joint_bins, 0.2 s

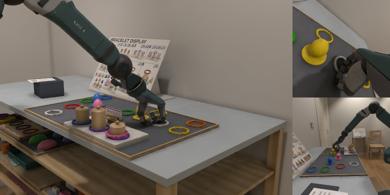R joints -19 35 99 9 0, 643 218 803, 0 0 -100, 95 32 0, 0, tips 18 37 107, 19 55 108, 7 43 74. Torso joints 489. Base. Camera 551 -781 1135, 7 97 -23, 100 -7 0

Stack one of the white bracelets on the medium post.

128 128 128 128 128 0 128 128 127 128 129 127 128 128 128 128 128 128 128
